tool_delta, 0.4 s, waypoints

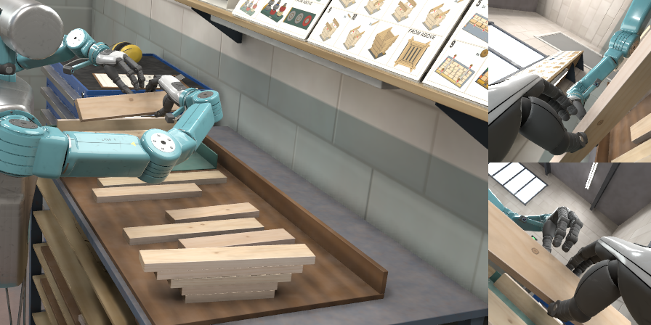R -196 483 1968, -49 62 61, -39 -79 48, 51, tips 15 13 124, 21 79 125, 5 79 125. L -252 451 1962, 63 74 -24, -49 62 62, 31, tips 15 -24 124, 21 -69 125, 4 -70 125. Base. Camera 696, 3 31 95, 100 -10 0

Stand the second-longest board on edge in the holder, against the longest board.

R500500500500500500485t504540488i499474494m500485496 L510500529500500502489t500496500i500508500m500507500 B499500500
